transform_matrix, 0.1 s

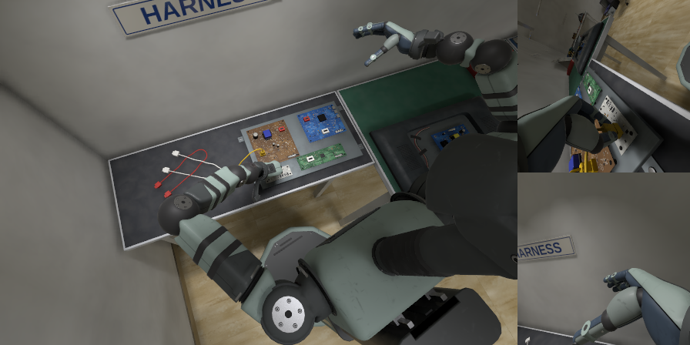R 478 -306 457, 36 80 -48, 93 -36 9, 81, tips 13 -10 103, 18 89 104, 3 90 105, -11 90 102. L 423 -13 37, 22 -8 -97, 22 97 -3, 3, tips 12 -28 104, 14 -49 105, 6 -38 52, -8 -36 47. Base. Camera 163 221 985, 29 -19 -94, -53 -85 1
right matrix: 0.098 0.929 0.358 0.478 0.482 -0.359 0.799 -0.306 0.871 0.094 -0.483 0.457; gripper: 0.081; thumb: 0.013 -0.010 0.103; index: 0.018 0.089 0.104; middle: 0.003 0.090 0.105; ring: -0.011 0.090 0.102
left matrix: -0.950 0.224 0.219 0.423 0.212 0.974 -0.075 -0.013 -0.230 -0.025 -0.973 0.037; gripper: 0.003; thumb: 0.012 -0.028 0.104; index: 0.014 -0.049 0.105; middle: 0.006 -0.038 0.052; ring: -0.008 -0.036 0.047
base: 0.000 0.000 0.000

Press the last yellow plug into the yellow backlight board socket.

right matrix: 0.099 0.929 0.358 0.479 0.482 -0.359 0.799 -0.306 0.870 0.094 -0.483 0.457
left matrix: -0.954 0.232 0.192 0.424 0.223 0.973 -0.066 -0.012 -0.202 -0.020 -0.979 0.028; gripper: 0.000; thumb: 0.017 -0.057 0.090; index: 0.019 -0.019 0.088
